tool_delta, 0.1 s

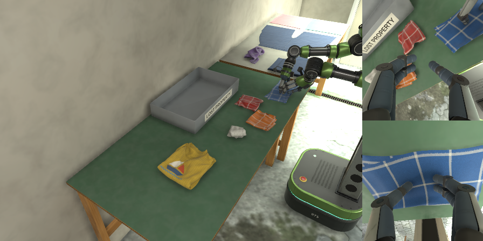R 609 987 1530, 0 100 0, 60 0 80, 42, tips 0 -30 145, 12 29 146, -12 29 146. L 553 867 1318, -52 76 38, 85 44 30, 25, tips 0 21 146, 12 -20 147, -12 -21 147. Base. Camera 1004, -3 62 78, 100 4 0

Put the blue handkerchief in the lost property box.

R500500502500500500493t500504500i500495500m500496500 L500500500t500500500i500500500m500500500 B500500500
